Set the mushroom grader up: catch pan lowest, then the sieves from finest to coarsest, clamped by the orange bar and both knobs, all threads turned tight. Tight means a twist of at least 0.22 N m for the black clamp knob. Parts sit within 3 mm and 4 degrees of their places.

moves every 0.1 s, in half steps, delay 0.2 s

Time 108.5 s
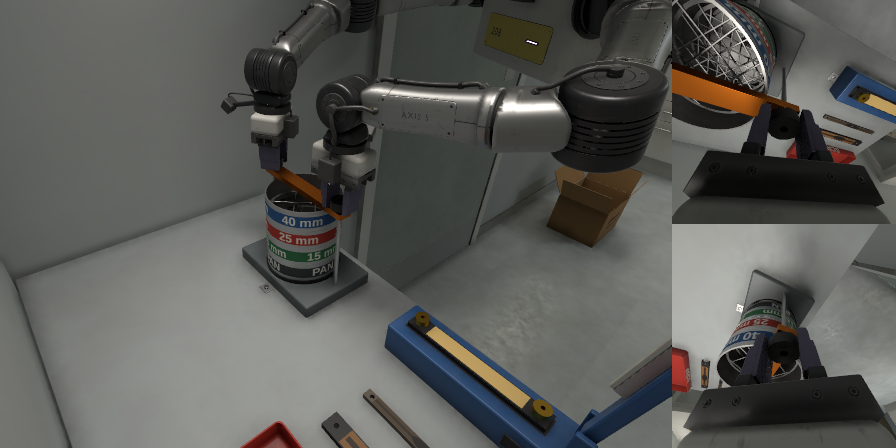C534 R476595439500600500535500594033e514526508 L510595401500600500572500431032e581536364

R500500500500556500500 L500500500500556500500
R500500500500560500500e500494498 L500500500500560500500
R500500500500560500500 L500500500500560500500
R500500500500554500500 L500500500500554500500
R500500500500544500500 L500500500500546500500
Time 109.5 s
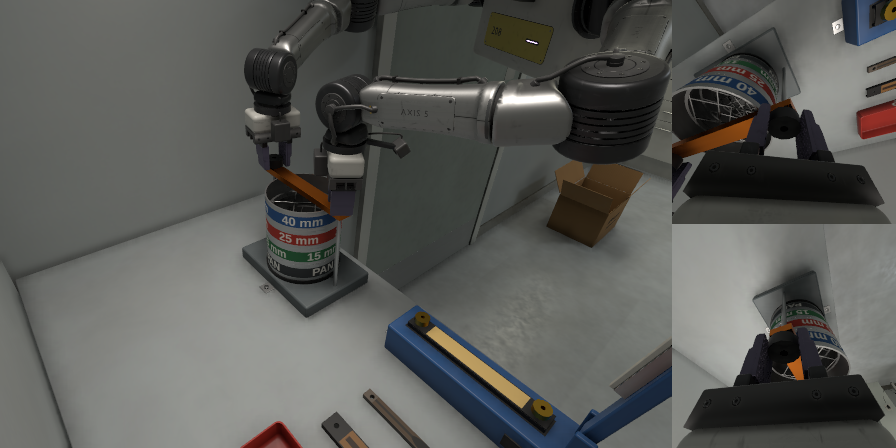C534 R476595439500600500587500549033e514526508 L509595401500600500510500401034e580534363

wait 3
L500502500
hold
hold
R500500500500502500513 L500502500500504500512
hold
hold
R500500500
hold
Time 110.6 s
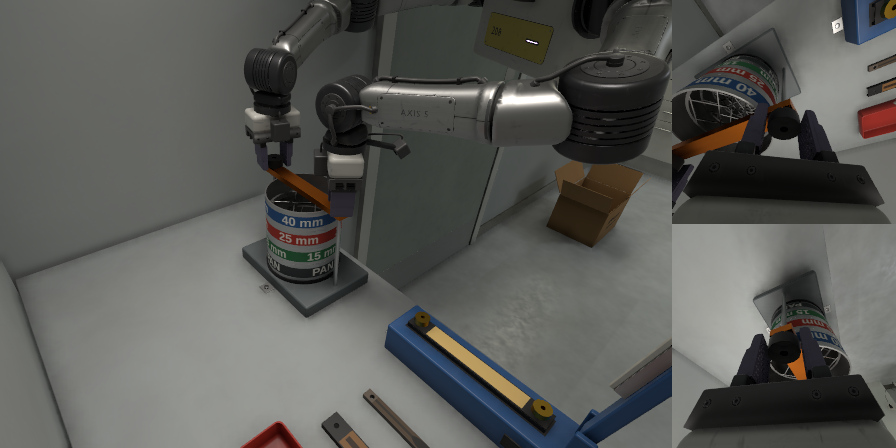C534 R476595439500600500588500548046e514526508 L509595401500600500509500400046e580534363

hold
R500490500 L500486500
R500470500 L500462500
R498444501500500500514 L503434495500498500514
R494424500e491450512 L510414486
R489412501e493442511 L524408471500500500500
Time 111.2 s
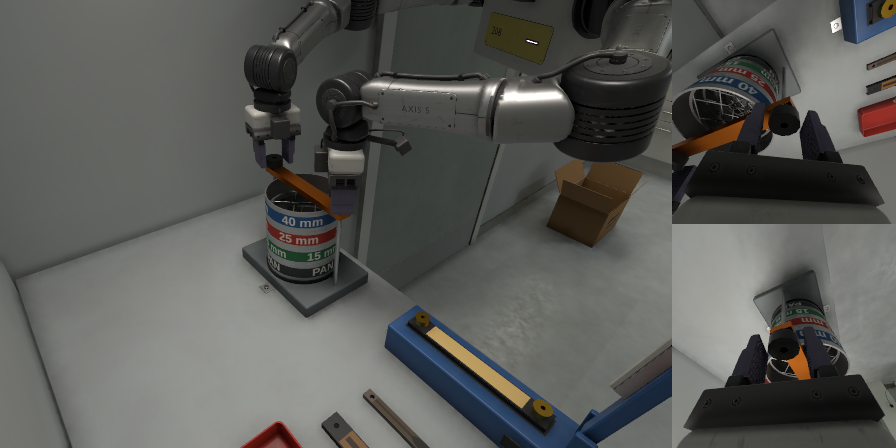C534 R476591439500600500588500548046e513523509 L510590401500600500508500400046e581531362

R482412506e494448509 L536416455
R480426507e499460504 L541434450
R482446506 L535454459
R491468504 L523474473
R496482501 L511488488
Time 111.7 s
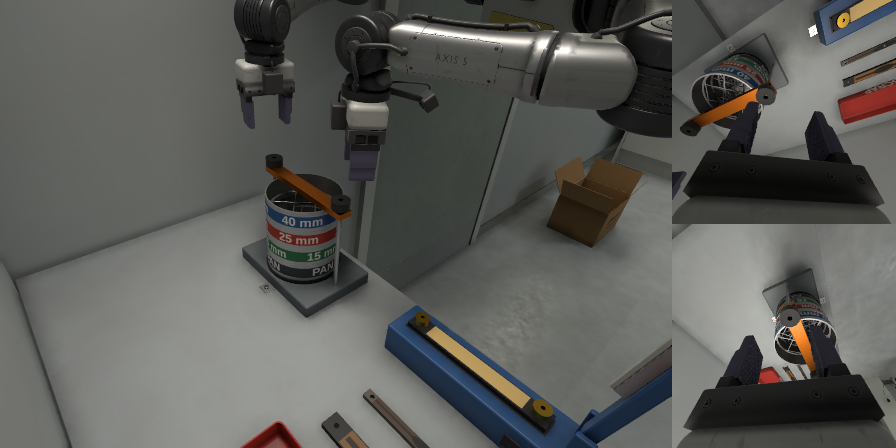C534 R472571441500600500588500548060e512511511 L517570392500600500509500400060e591522355

hold
hold
hold
R500502500
hold
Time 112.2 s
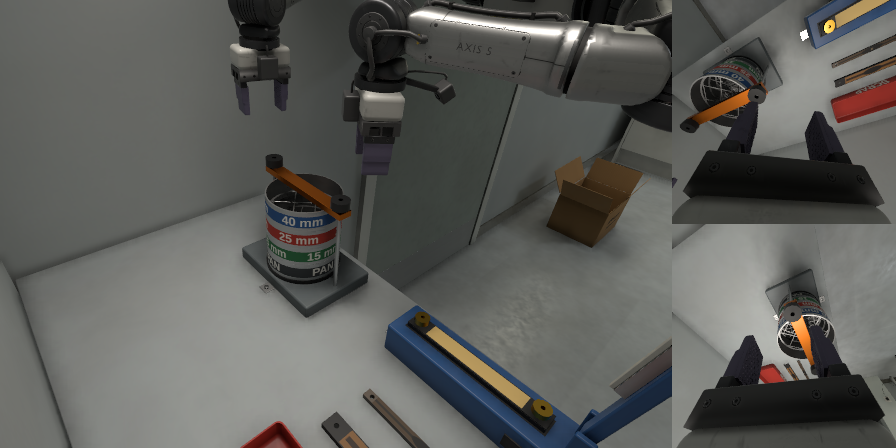C534 R471567441500600500588500548060e512510511 L519568390500600500508500400060e593521354

R500502500
hold
hold
hold
hold
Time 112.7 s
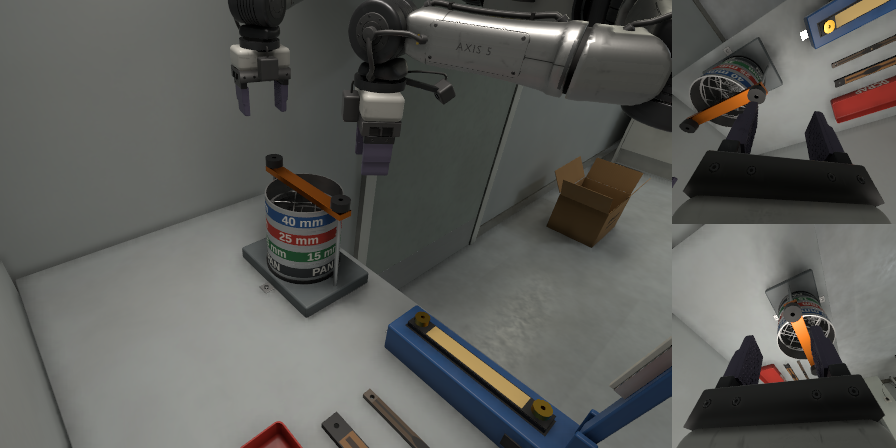C534 R471568441500600500588500548060e512510511 L519568390500600500509500400060e593521354

done
